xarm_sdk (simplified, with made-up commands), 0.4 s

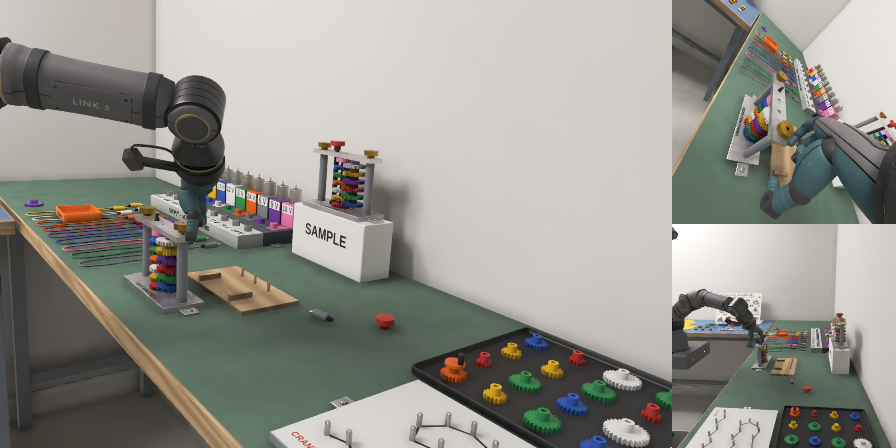R 562 -195 119, 0 0 -100, 50 87 0, 31, tips 13 9 91, 13 70 91, 5 36 62. Base. Camera 219 -946 333, 61 76 -22, 79 -61 7
arm.set_servo_cartesian([562.2, -195.2, 118.9, 179.9, 0.1, 150.2])
arm.set_gripper_position(328)
arm.move_thumb(12.8, 9.4, 91.1)
arm.move_index(12.6, 70.0, 91.4)
arm.move_middle(5.5, 36.1, 61.8)
base.move(0.0, 0.0, 0.0)

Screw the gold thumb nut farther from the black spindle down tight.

arm.set_servo_cartesian([534.6, -194.6, 118.5, 179.9, 0.2, 150.2])
arm.set_gripper_position(323)
arm.move_thumb(12.8, 9.5, 91.1)
arm.move_index(12.6, 68.5, 91.4)
arm.move_middle(5.5, 36.3, 61.3)
base.move(-0.1, 0.0, 0.0)
